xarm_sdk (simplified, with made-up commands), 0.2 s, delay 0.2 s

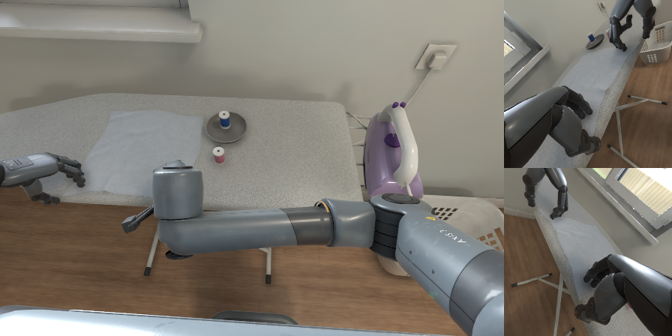R 392 195 895, 3 0 -100, 85 52 2, 45, tips 17 17 124, 26 78 125, 6 78 125, -13 40 67. L 395 458 895, 2 0 -100, -85 53 -2, 45, tips 17 -17 124, 26 -77 124, 6 -80 125, -15 -77 121. Camera 122 4 1432, 56 3 -83, 6 -100 0
right.set_servo_cartesian([391.8, 194.7, 895.5, 178.7, 0.8, 121.6])
right.set_gripper_position(399)
right.move_thumb(17.2, 16.7, 123.8)
right.move_index(26.4, 78.1, 125.0)
right.move_middle(5.6, 78.5, 124.8)
right.move_ring(-13.1, 40.3, 66.9)
left.set_servo_cartesian([394.7, 457.8, 895.4, -178.9, 0.5, -121.9])
left.set_gripper_position(397)
left.move_thumb(16.9, -16.8, 123.7)
left.move_index(26.3, -76.7, 124.4)
left.move_middle(5.6, -79.6, 124.8)
left.move_ring(-15.3, -77.0, 121.3)

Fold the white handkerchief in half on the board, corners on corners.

right.set_servo_cartesian([375.3, 194.7, 885.0, 162.9, 0.3, 121.6])
right.set_gripper_position(380)
right.move_thumb(17.3, 16.7, 123.8)
right.move_index(26.3, 76.5, 124.0)
right.move_middle(5.6, 75.3, 124.9)
right.move_ring(-13.1, 40.3, 66.5)
left.set_servo_cartesian([376.6, 458.9, 883.8, -163.3, 0.2, -121.8])
left.set_gripper_position(382)
left.move_thumb(16.1, -16.6, 123.7)
left.move_index(26.6, -76.5, 124.4)
left.move_middle(5.6, -76.3, 124.9)
left.move_ring(-15.5, -77.3, 121.3)
